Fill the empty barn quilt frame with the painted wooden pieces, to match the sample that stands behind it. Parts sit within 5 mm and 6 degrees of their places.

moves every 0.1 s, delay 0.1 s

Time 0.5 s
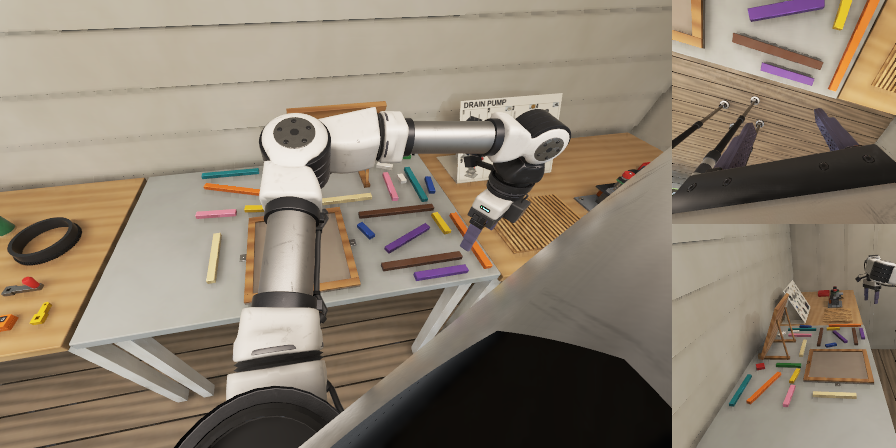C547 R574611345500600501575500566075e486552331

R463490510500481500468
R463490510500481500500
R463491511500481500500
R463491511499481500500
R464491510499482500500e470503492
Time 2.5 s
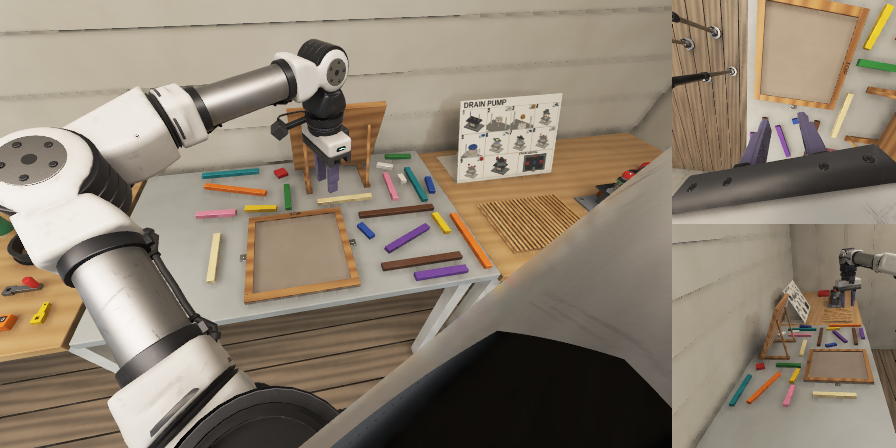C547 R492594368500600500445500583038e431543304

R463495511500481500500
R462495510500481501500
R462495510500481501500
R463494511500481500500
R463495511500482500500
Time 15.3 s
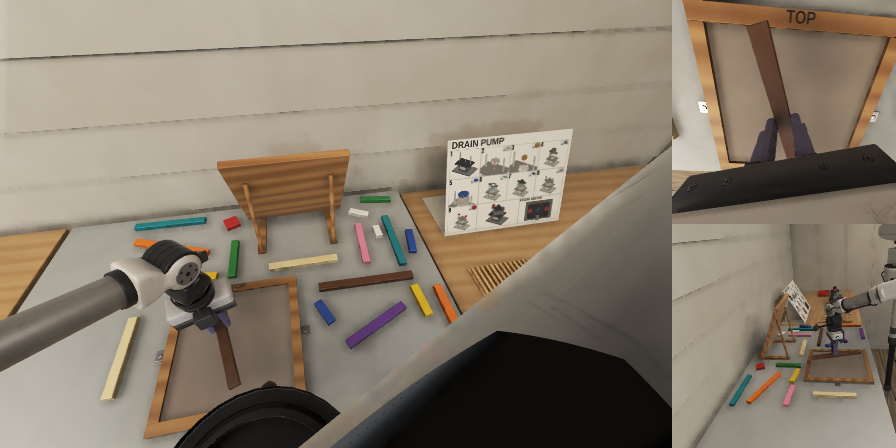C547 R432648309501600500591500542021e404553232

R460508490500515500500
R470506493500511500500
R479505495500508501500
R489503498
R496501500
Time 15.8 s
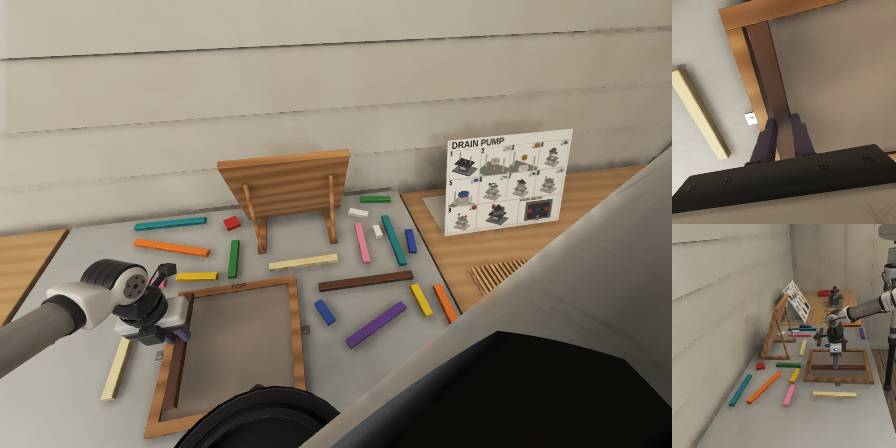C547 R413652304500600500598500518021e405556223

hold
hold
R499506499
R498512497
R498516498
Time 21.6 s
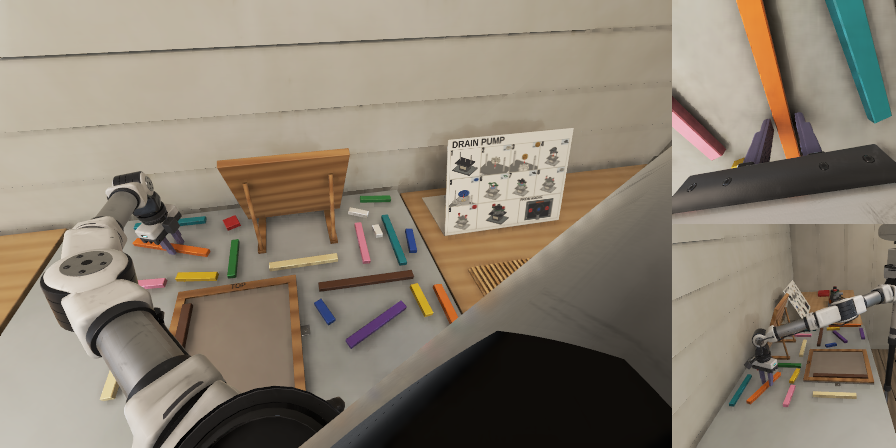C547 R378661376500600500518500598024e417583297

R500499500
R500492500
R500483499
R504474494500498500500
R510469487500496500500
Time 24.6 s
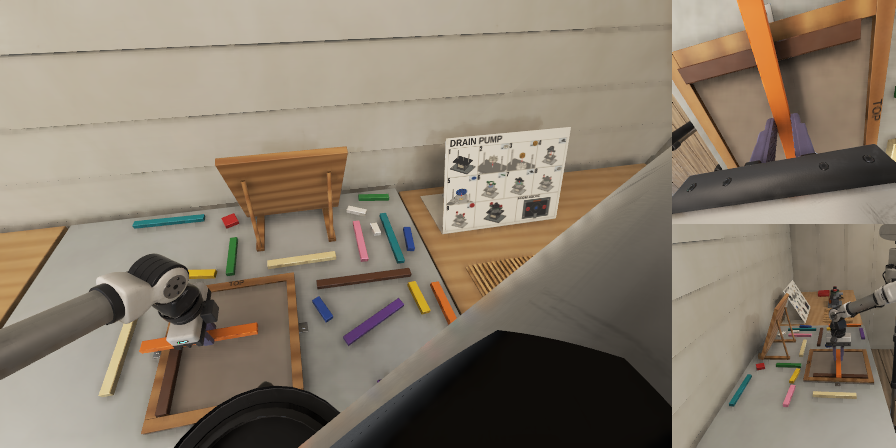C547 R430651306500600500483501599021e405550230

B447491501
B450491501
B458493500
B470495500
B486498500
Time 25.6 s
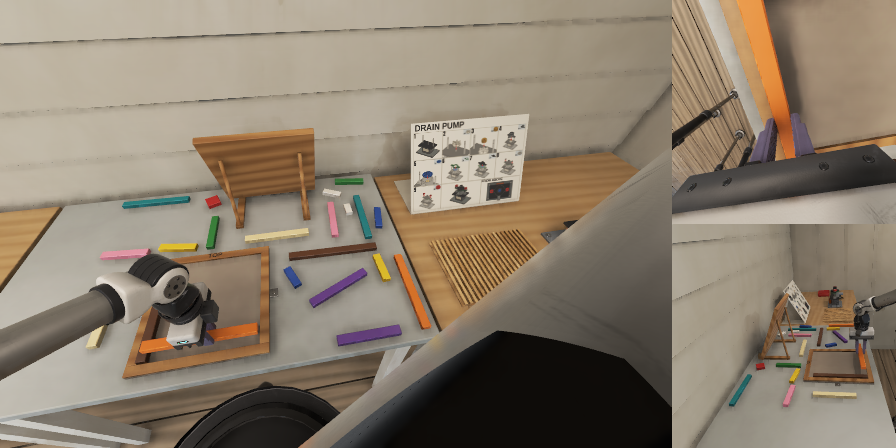C547 R430651306500600500483500599021e405551230

hold
R501505500500500499500
R502510499500500497500
R501513500501500497500
R500512500501500498500
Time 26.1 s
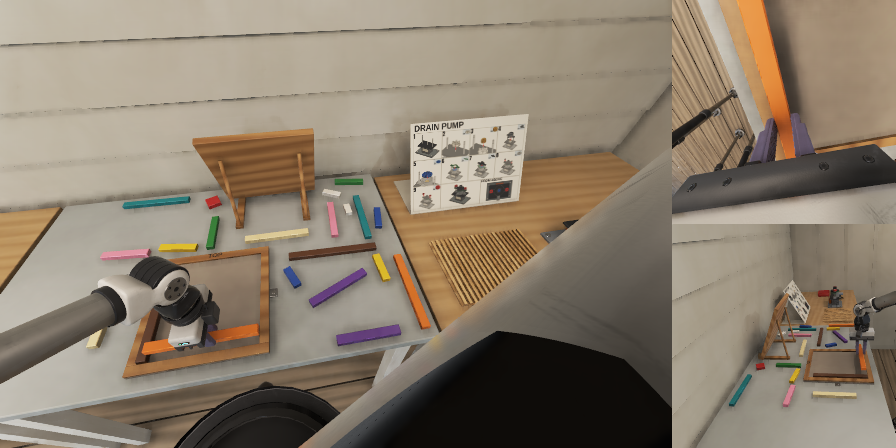C547 R430653306502600500483500599021e404553230

R499509499
R498507497
R497504497
R497502496
R498502496500500501500
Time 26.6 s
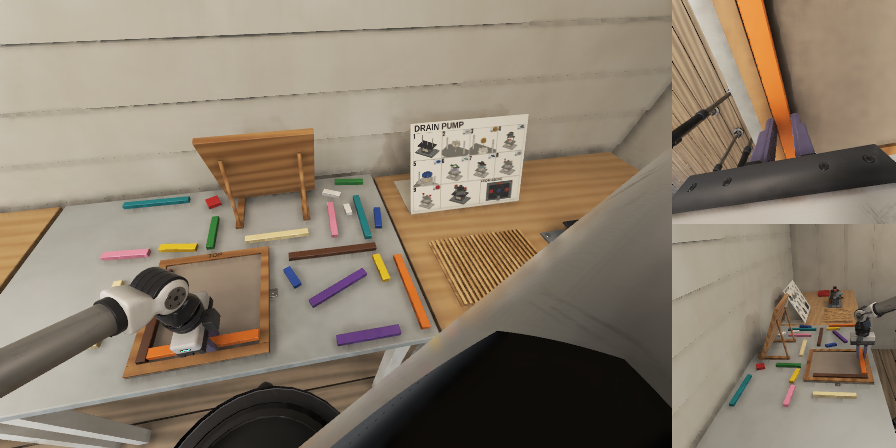C547 R429658305504600501483500599021e403556229

R500503496499500502500
R501504498499500503500
R501504500
R501503500500500501500
R501501500500500501510
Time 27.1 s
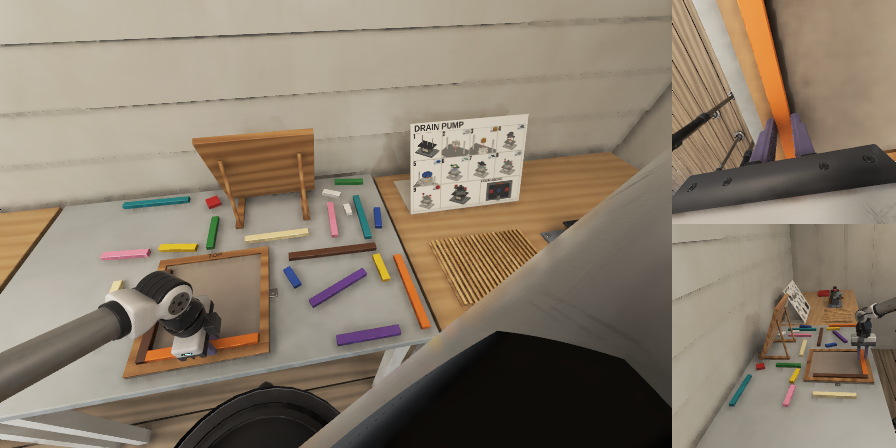C547 R429660304501600500483500599021e403556230

R501500500500500500509
hold
R500500500
hold
hold
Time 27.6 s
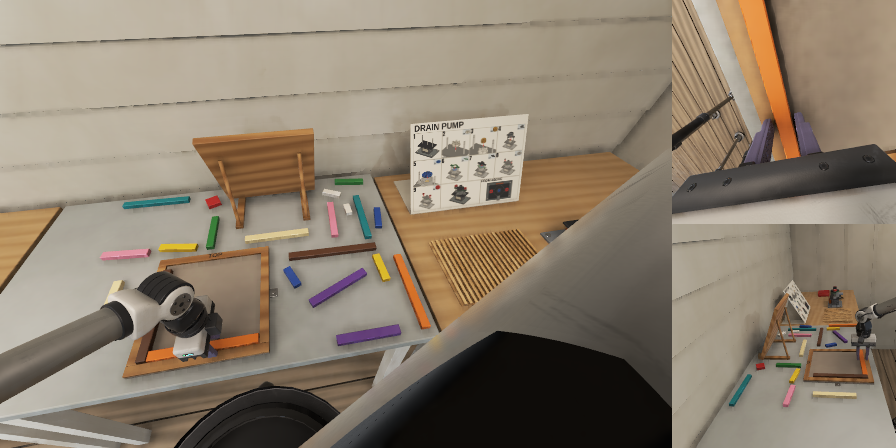C547 R429660304500600500483500599030e403556230

hold
R500491500
R501482501500501500508
R508477508500505500500
R516477518499510500500
R525482530499515500500
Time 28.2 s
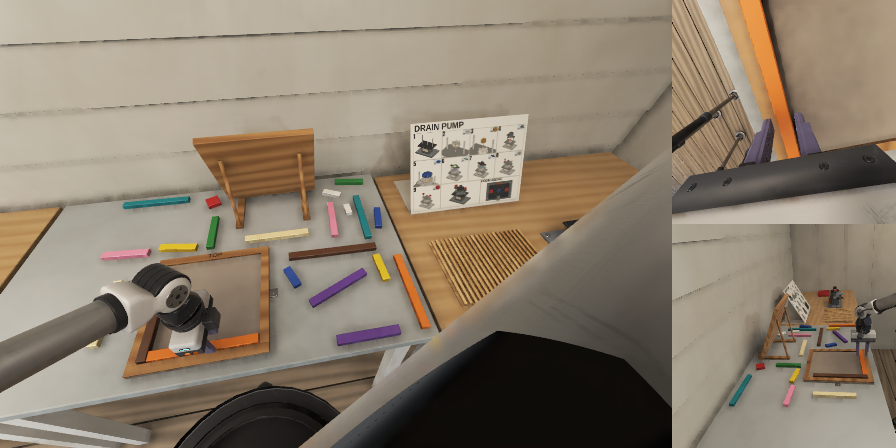C547 R431653305500600500486500599030e404552231

R532488538500517500500
R536493541500517500500
R537496542500517500500
R537498543500518500500
R536499543501518500500
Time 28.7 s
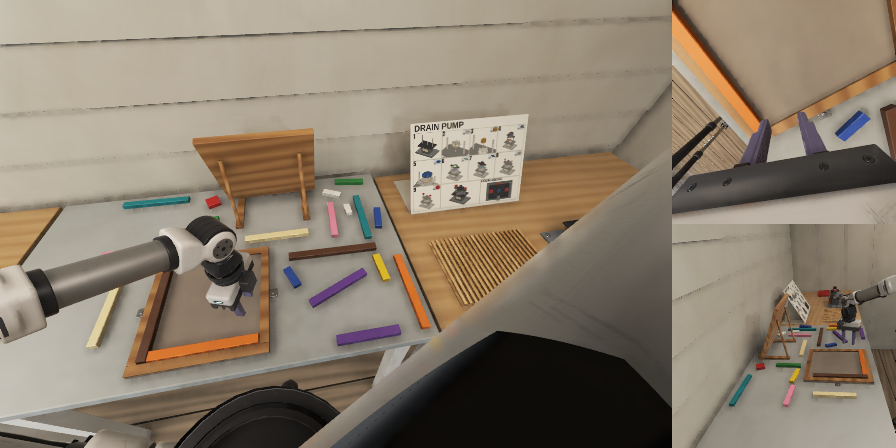C547 R448647325500600499517501599038e404552256

R536499542501518500500
R537499542500517500500
R537500543500517500500
R536501543501518500500
R536501542501518500500
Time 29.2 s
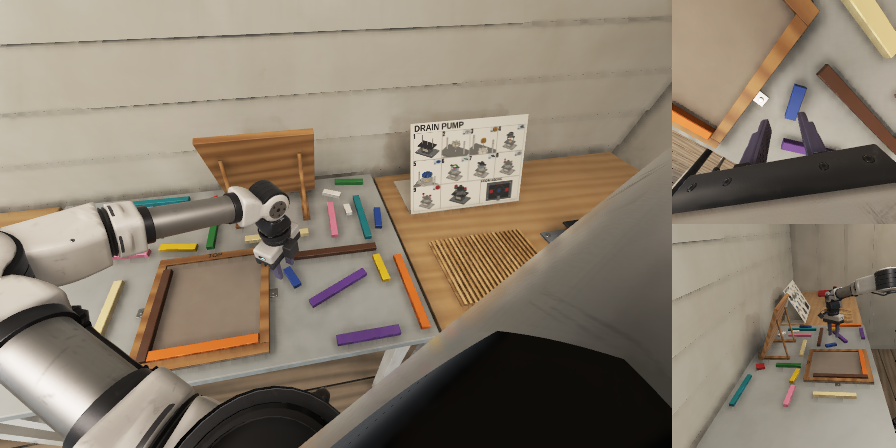C547 R468647349500600499548501587038e412558286

R536501542500517499500
R536502542500517499500
R536502542501518500500
R537502542501518500500
R536502543501517500500
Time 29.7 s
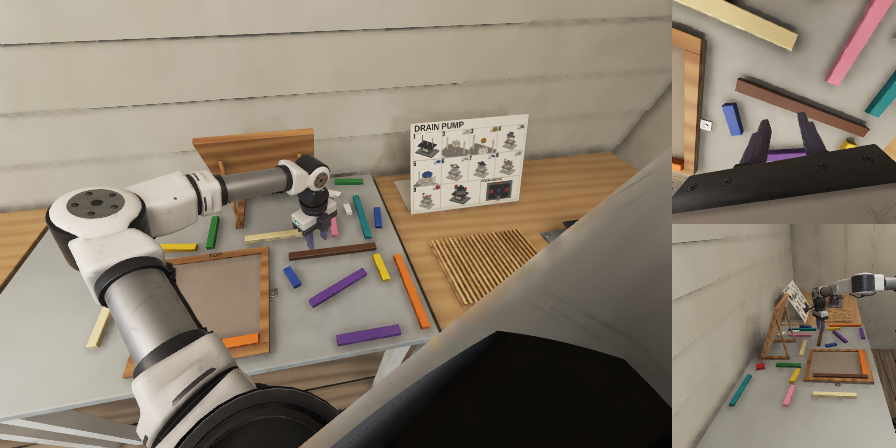C547 R488648372500600499575500566038e429565309

R536503543501517500500
R536503542501517500500
R536504542501518500500
R535504542501517500500
R532506538501515500500
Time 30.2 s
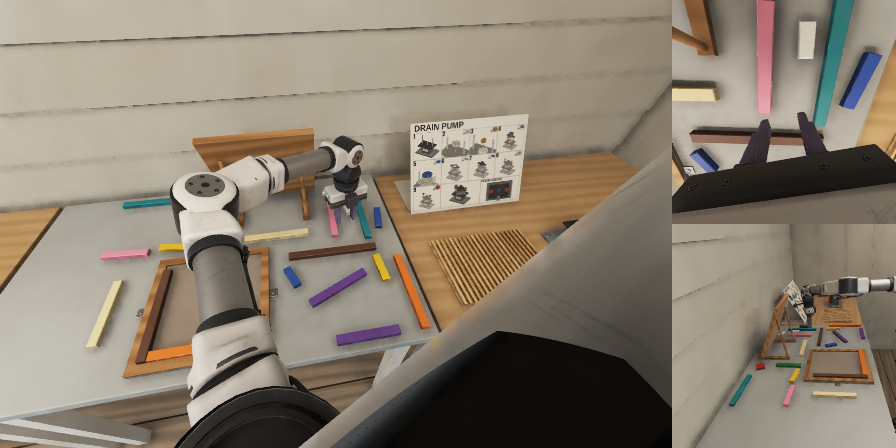C547 R508649396500600499593500538038e453573327

R526506533501513500500
R519506525501510500500
R513505517501507500500
R506502509
R501501503501501500500
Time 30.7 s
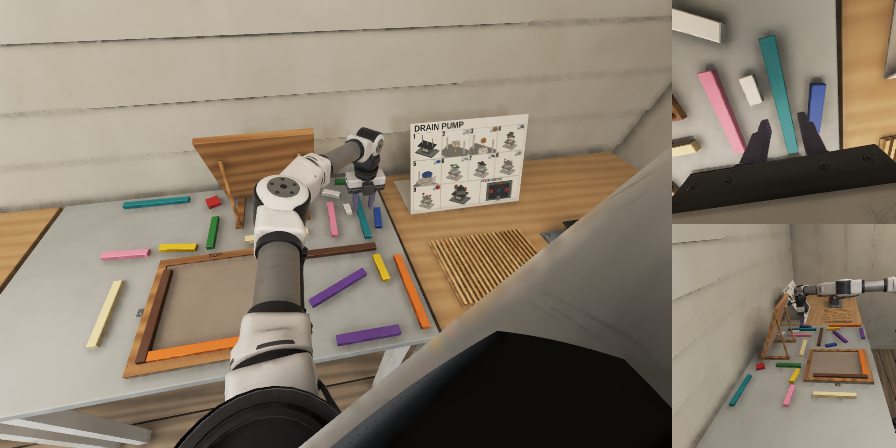C547 R521652411500600499599500516038e478580334

hold
hold
hold
hold
R500499501
R500499502
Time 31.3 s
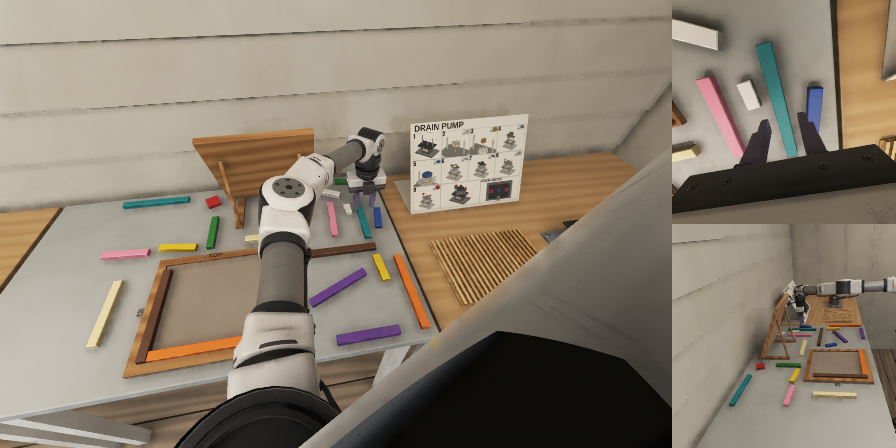C547 R521652412500600500599500515038e478580334

hold
hold
hold
R498509499
R497518499
R497520500
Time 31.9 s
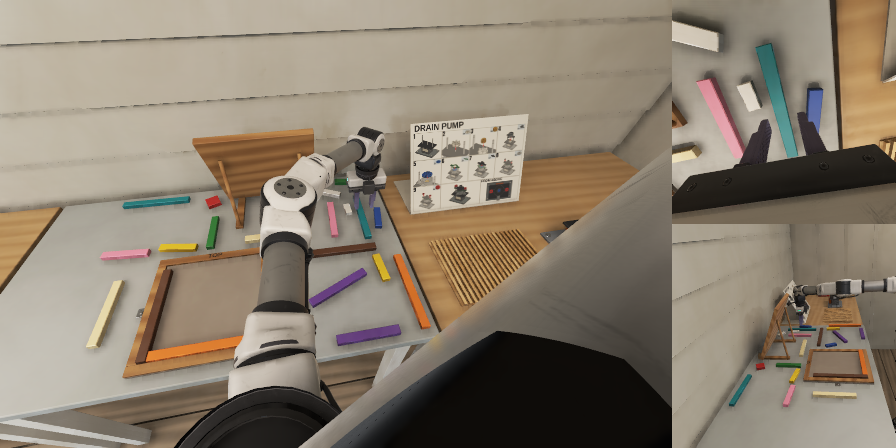C547 R521653412500600500599500515038e479581334

R499516501
R500512500
R500507500
R500503500
hold
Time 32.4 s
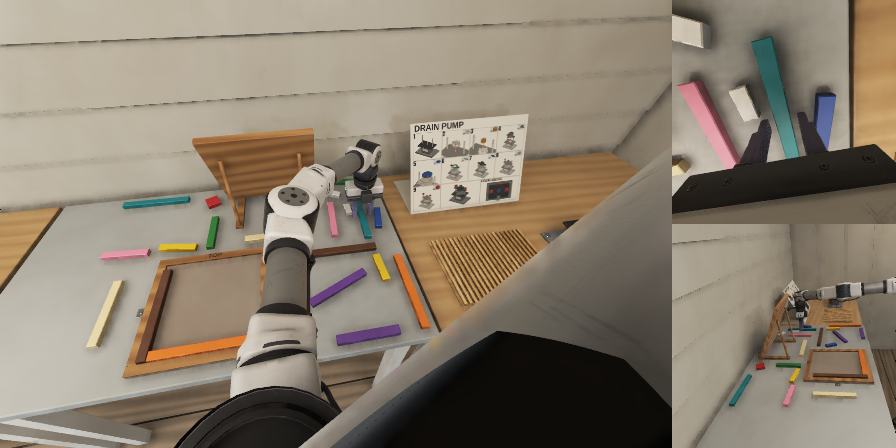C547 R520661412500600500599500515038e480585334

hold
hold
R500500500500500500474
hold
hold
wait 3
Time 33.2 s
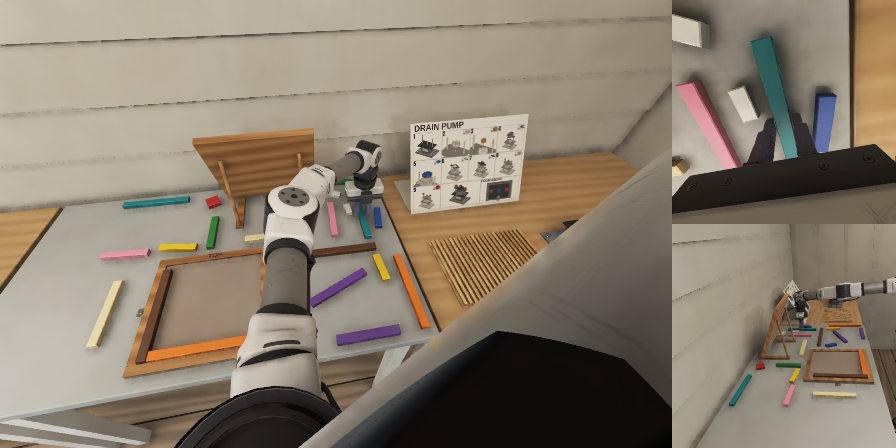C547 R520661412500600500599500515021e480585334

R500495500
R500487500
R496479496
R489474487
R481472477
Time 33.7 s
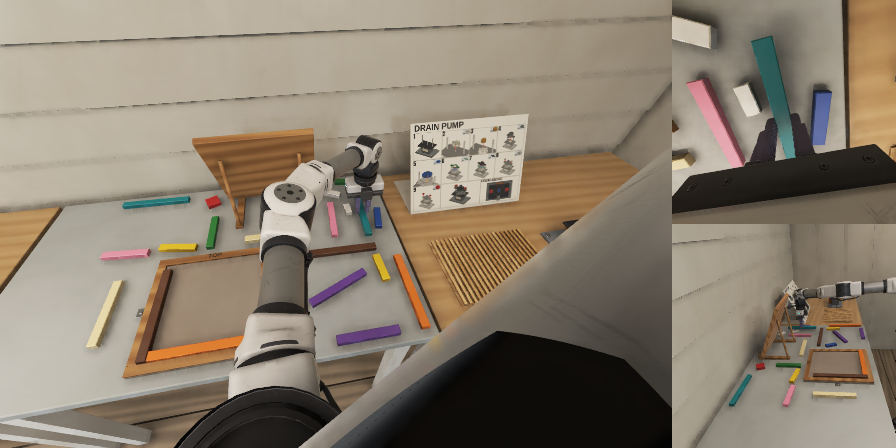C547 R520656412500600500599500515021e477582334

R473471469
R467475464499500501500
R464482462
R461489462
R458494463
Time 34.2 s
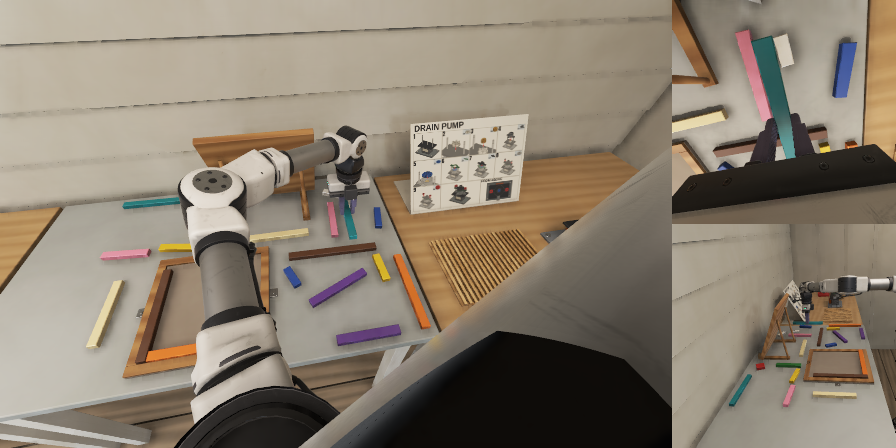C547 R505643395499600501599501515021e450570325

R457497465499500501500
R456500466
R455502466499500502500e464489466
R454504467499500502500
R453504469499500502500
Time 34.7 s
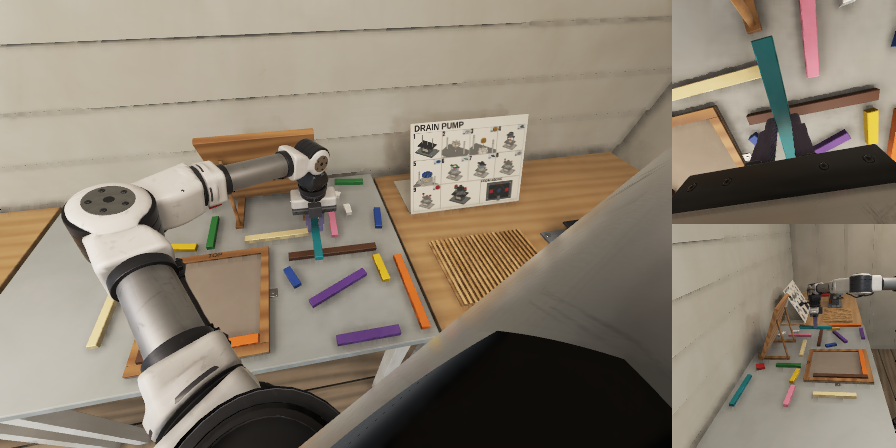C547 R481642376497600500599503516021e427564308

R452504470499500502500
R452504471499500503500
R452504472499500504500
R452504473499500504500
R451504473499499504500
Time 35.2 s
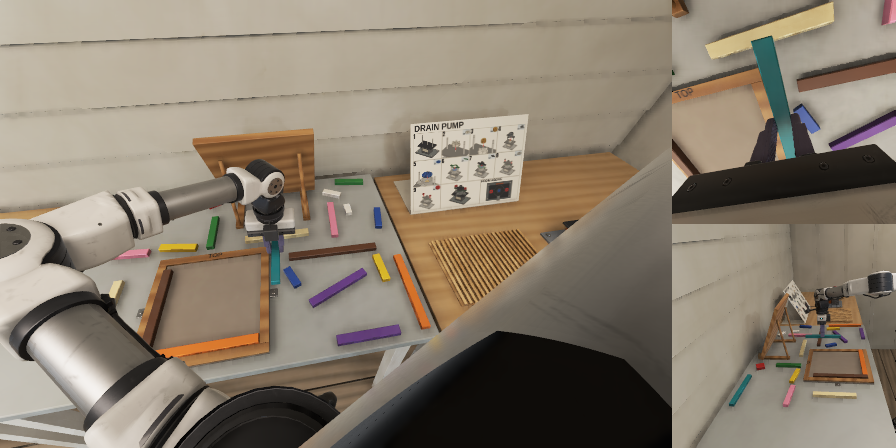C547 R455644359492600499598508515021e412561288

R450504473499499505500
R450504474499500505500
R450505475499500505500
R450505475499499505500
R450505476500499504500
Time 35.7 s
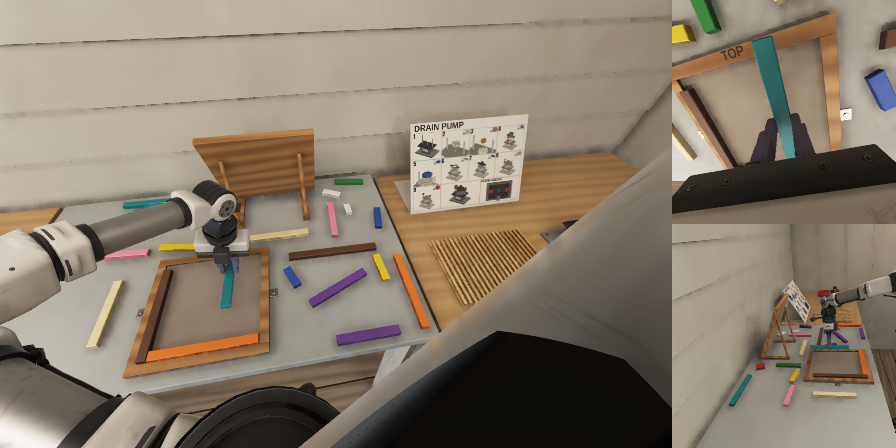C547 R428647344484599497597516516021e405557268

R449505476500500504500
R452505477499500504500
R459504480
R468504484500499502500
R476503488500500502500
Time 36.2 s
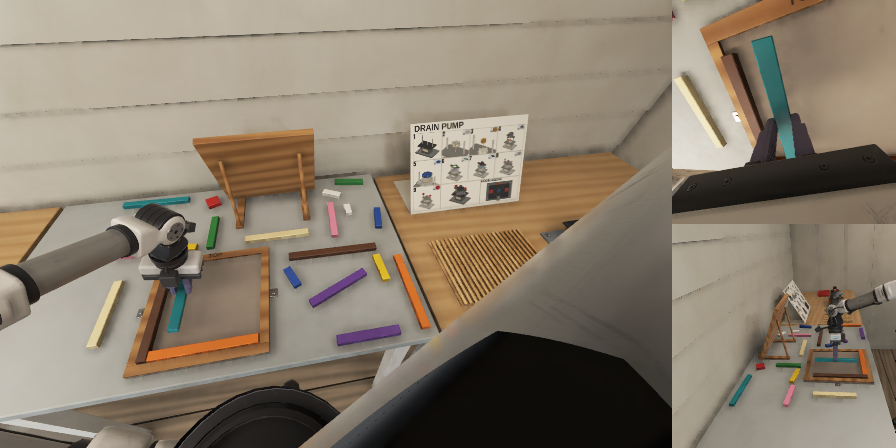C547 R402649332478597496596522516021e402556253

R485502493
R493500497
R499500499
hold
hold
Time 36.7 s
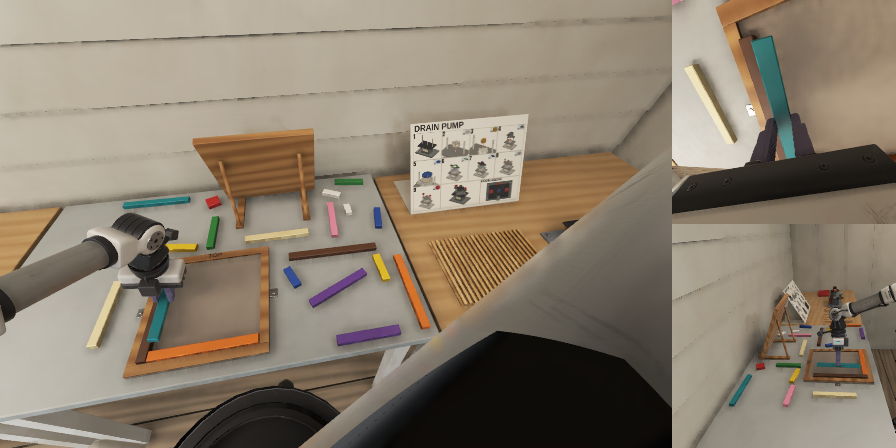C547 R395650328476597496596524516021e402556249

hold
R499507500
R497514499
R498516499
R499514499
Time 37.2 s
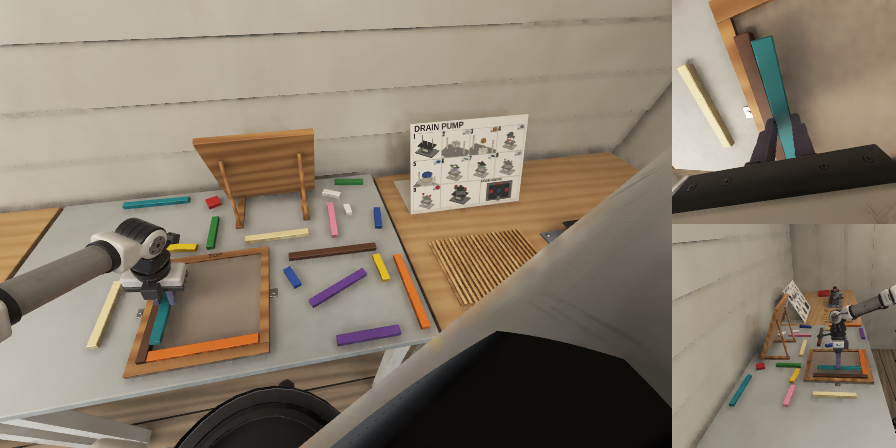C547 R394654327476597496596524516021e402558249

R499511497
R497508495
R497505496
R498503498500500500510
R499502499500500500509
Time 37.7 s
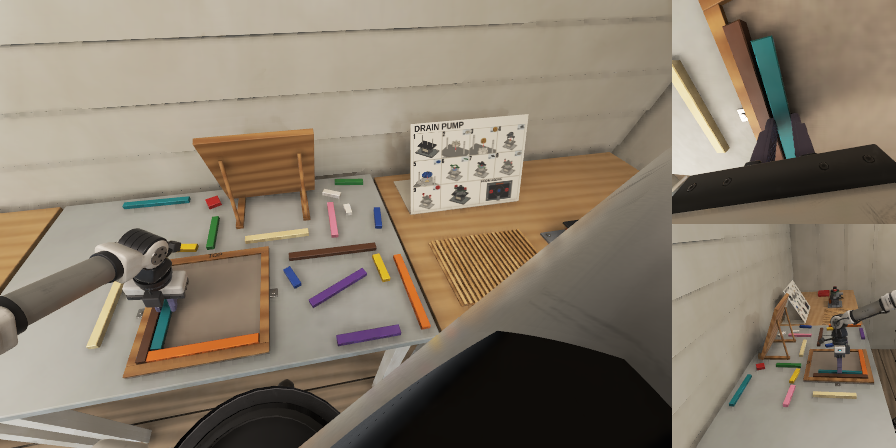C547 R393659326476597496596524516021e401561249

hold
hold
hold
R498499499
R495499499
R494500499
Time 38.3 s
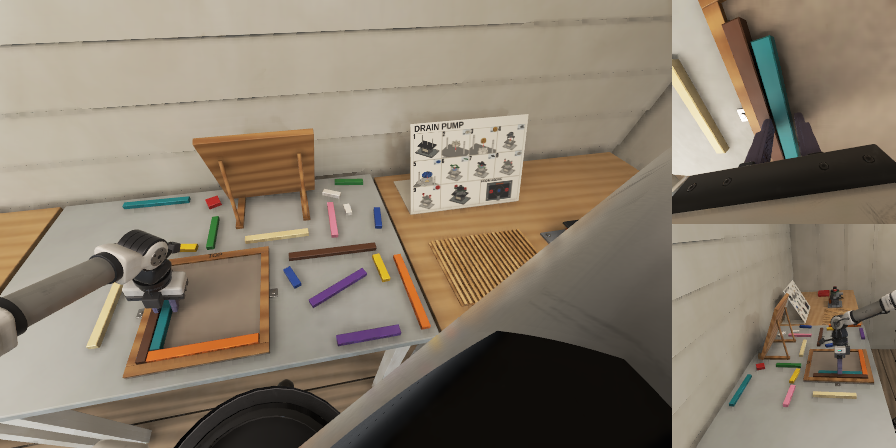C547 R393659326476597496596524516030e401561248

R496500500
R498500500
hold
hold
R501500500
R502498500
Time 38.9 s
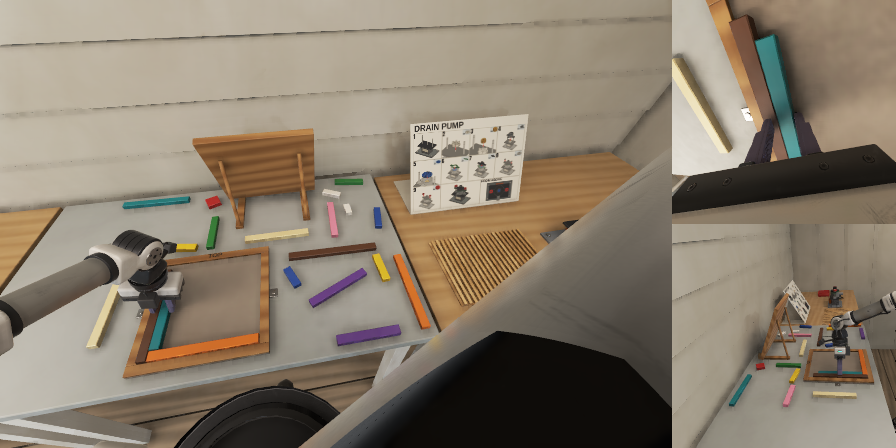C547 R391659325476597496596524516030e401561248

R504491501
R506484502500498500516
R511478507502492500500
R517477512503486498500
R521481519504483498500
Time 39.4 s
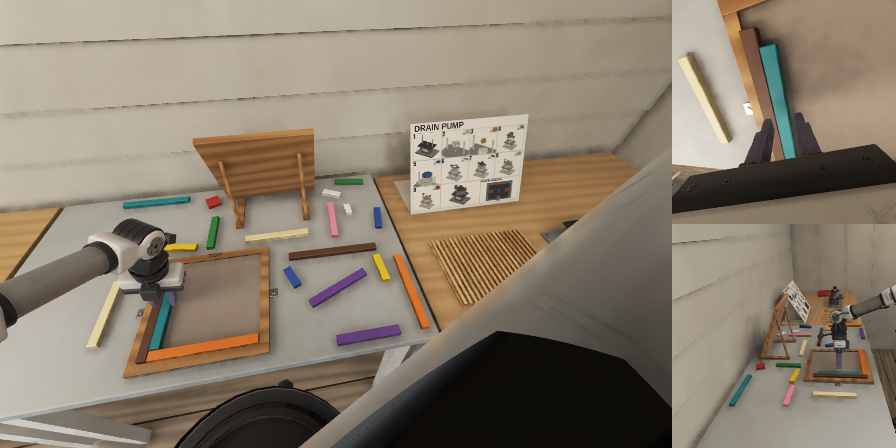C547 R395652328477597496594523524030e402558248

R524488525504482498500
R526494527504482497500
R526497527504482497500
R525498528504482498500
R525499528503482498500
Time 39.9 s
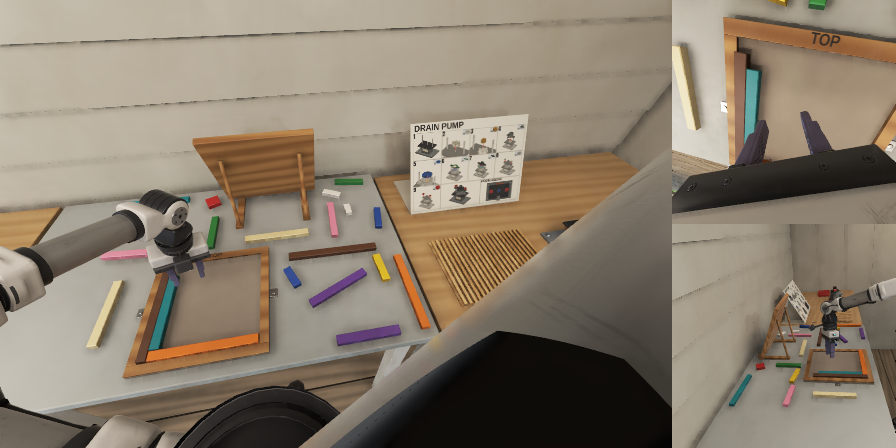C547 R408647341483598497581516556046e403557259

R526500528503481497500
R526501528503481497500
R526501527503482498500
R526501527503482498500
R526502528503482497500
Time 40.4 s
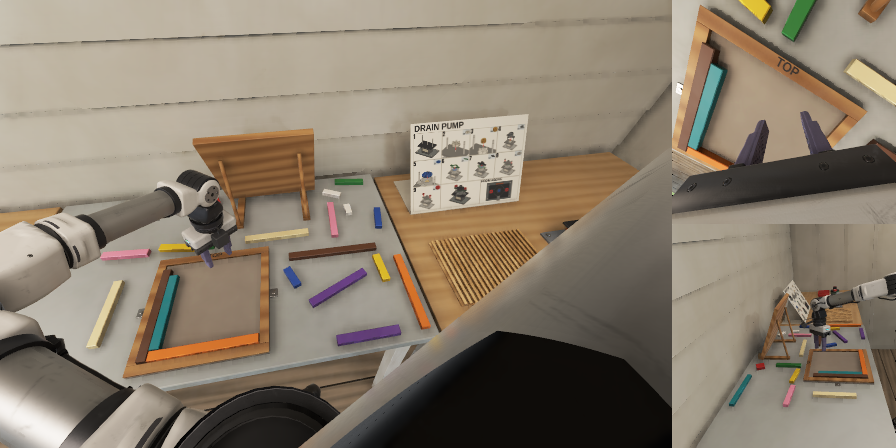C547 R423647357488599497557509582046e406560274

R525502528503482497500
R525503527502482498500
R526503527502482498500
R526504527502481497500
R525505527502481497500
